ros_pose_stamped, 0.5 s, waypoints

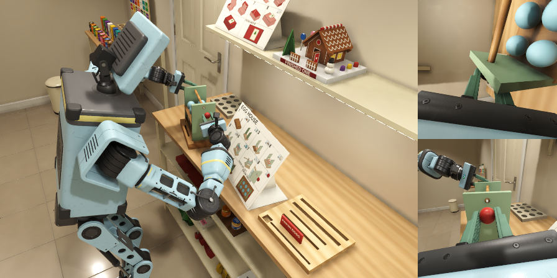R 493 82 225, 16 99 1, 97 -15 19, 27. L 534 372 231, 89 -18 -42, -41 7 -91, 24. Base. Camera -22 -1081 999, 33 74 -58, 92 -40 1
right_pose: {position: {x: 0.4932, y: 0.0822, z: 0.2247}, orientation: {x: -0.490, y: -0.506, z: -0.580, w: 0.408}}
right_gripper: {position: 0.0270}
left_pose: {position: {x: 0.5342, y: 0.3715, z: 0.2309}, orientation: {x: -0.538, y: 0.648, z: -0.419, w: 0.339}}
left_gripper: {position: 0.0244}
base: {forward: 0.0000, left: 0.0000, turn_left: 0.000}

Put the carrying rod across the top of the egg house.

right_pose: {position: {x: 0.4936, y: 0.0923, z: 0.2266}, orientation: {x: -0.220, y: -0.673, z: -0.698, w: 0.108}}
right_gripper: {position: 0.0016}
left_pose: {position: {x: 0.5336, y: 0.3715, z: 0.2311}, orientation: {x: -0.538, y: 0.648, z: -0.420, w: 0.338}}
left_gripper: {position: 0.0000}
base: {forward: 0.0001, left: -0.0002, turn_left: 0.000}
